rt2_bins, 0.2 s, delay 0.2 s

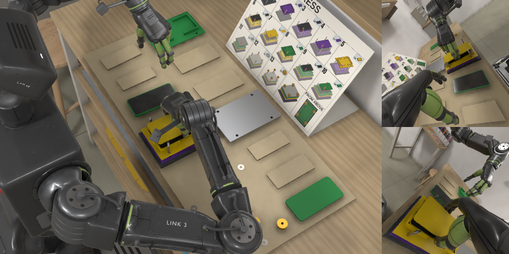R 388 7 77, 16 9 -98, 0 100 10, 66, tips 15 6 124, 23 87 125, 7 88 125, -10 43 56, -22 41 51. L 435 220 129, 0 -1 -100, -26 97 -1, 89, tips 15 5 125, 24 -99 126, 6 -98 125, -10 -40 66, -21 -39 59. Base. Camera 3 -709 1191, 30 50 -81, 85 -52 0

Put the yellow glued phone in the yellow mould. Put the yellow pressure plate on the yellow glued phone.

0 128 128 122 129 128 128 119 128 128 128 128 128 128 128 128 128 128 128 128 128 128 128 128 128 128 128 128 128 18 128 128 128 128 128 128 128 128 128 128 128 128 128 128 128 128 128 128
